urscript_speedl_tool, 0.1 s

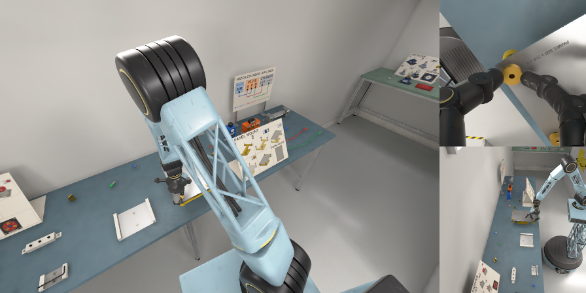R -203 804 493, 0 100 0, 3 0 100, 20, tips 0 -24 175, 30 100 175, 0 20 177, -30 102 174. Base. Camera 928, 0 68 74, 100 0 0

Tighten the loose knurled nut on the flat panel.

speedl(in_tool([-0.003, 0.007, 0.000, 0.02, 0.05, 2.10]), a=5)
rq_move(246)
set_thumb([0.000, 0.000, 0.000])
set_index([0.000, 0.000, 0.000])
set_middle([0.000, 0.000, 0.000])
set_ring([0.000, 0.000, 0.000])
set_base([0.000, 0.000, 0.00])
